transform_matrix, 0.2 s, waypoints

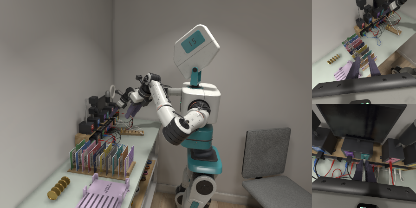R 685 -308 157, 60 -2 -80, -4 -100 0, 10. L 408 212 370, 47 -33 -82, -57 -82 0, 30. Base. Camera 161 1278 767, 10 -95 -29, -99 -12 5
right matrix: 0.798 -0.044 0.601 0.685 -0.037 -0.999 -0.025 -0.308 0.602 -0.003 -0.799 0.157; gripper: 0.010
left matrix: 0.671 -0.572 0.472 0.408 -0.469 -0.820 -0.327 0.212 0.574 -0.002 -0.819 0.370; gripper: 0.030
base: 0.000 0.000 0.000

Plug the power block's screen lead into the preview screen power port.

right matrix: 0.783 -0.045 0.620 0.695 -0.034 -0.999 -0.029 -0.310 0.621 0.002 -0.784 0.158; gripper: 0.000
